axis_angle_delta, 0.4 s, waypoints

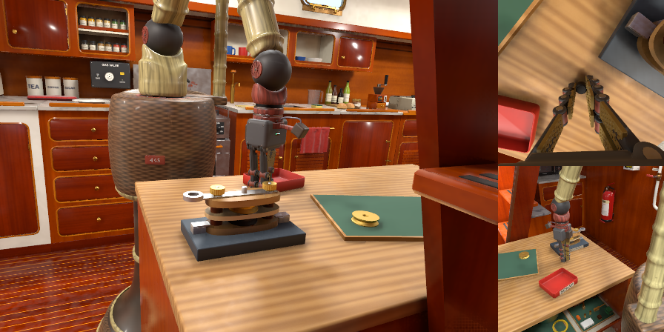R 528 297 24, 1 0 -100, 78 -63 1, 17. Base. Camera 1246 190 285, -96 10 -25, 9 99 6

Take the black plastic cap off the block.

position: 0.0 0.0 -0.3; rotation: 0.68 0.72 0.12 0.2; gripper: 3.4
